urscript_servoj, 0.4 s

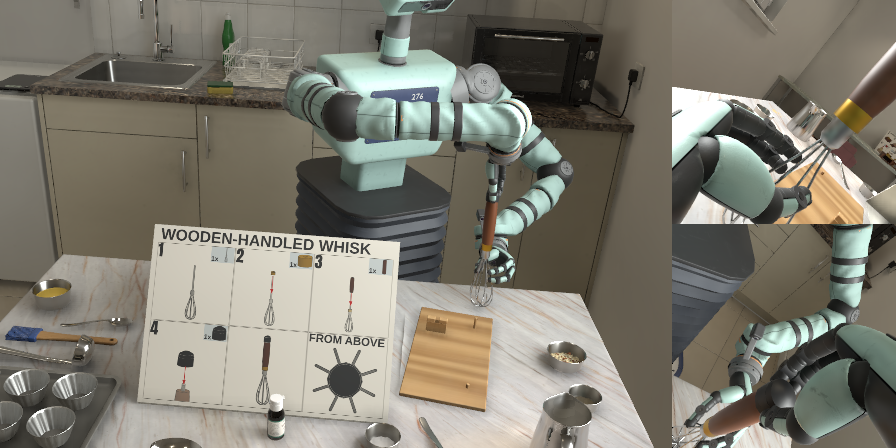R joints 99 37 -74 76 -78 99 74, 456 5 1060, 1 0 -100, -70 71 -1, 17, tips 9 26 104, 17 55 105, 2 55 104. L joints 39 43 -75 107 102 51 5, 461 14 884, 34 -94 -5, -94 -34 -5, 20, tips 11 -23 103, 20 -54 106, 3 -57 106. Torso joints 251. Base. Camera 1472 -874 1582, -81 42 -42, 44 90 5
servoj([1.7248, 0.6408, -1.2887, 1.3349, -1.3656, 1.7282, 1.2837]) # right
rq_move(202) # right
set_thumb([0.009, 0.026, 0.104]) # right
set_index([0.017, 0.055, 0.105]) # right
set_middle([0.002, 0.055, 0.104]) # right
servoj([0.6771, 0.7439, -1.3090, 1.8673, 1.7864, 0.8955, 0.0802]) # left
rq_move(192) # left
set_thumb([0.011, -0.023, 0.103]) # left
set_index([0.020, -0.054, 0.106]) # left
set_middle([0.003, -0.057, 0.106]) # left
set_torso([0.251])
set_base([0.000, 0.000, 0.0000])

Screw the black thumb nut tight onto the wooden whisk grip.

servoj([1.6674, 0.7327, -1.2263, 1.4976, -1.3804, 1.4898, 1.7183]) # right
rq_move(249) # right
set_thumb([0.026, 0.062, 0.083]) # right
set_index([0.017, 0.035, 0.096]) # right
set_middle([0.003, 0.043, 0.098]) # right
servoj([0.6709, 0.7372, -1.3077, 1.8628, 1.7845, 0.9075, 0.0678]) # left
rq_move(239) # left
set_thumb([0.014, -0.049, 0.093]) # left
set_index([0.017, -0.035, 0.098]) # left
set_middle([0.004, -0.042, 0.099]) # left
